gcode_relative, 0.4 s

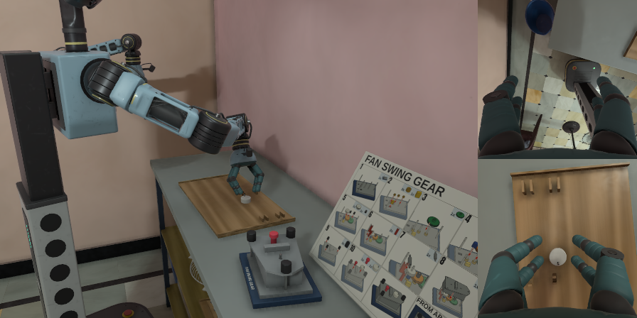R 460 -282 57, -12 -41 -91, -96 28 0, 43, tips 19 -30 131, 19 30 131, -19 30 131, -19 -30 131. L 342 335 297, 0 0 -100, 0 -100 0, 112, tips 19 66 131, 19 -66 131, -19 -66 131, -19 66 131. Base. Camera -240 -1246 555, 54 78 -31, 82 -57 -1

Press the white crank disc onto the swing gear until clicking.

T1 G91 G1 X-0.5 Y-0.8 Z-8.5 A0.0 B0.0 C0.0 S43.1
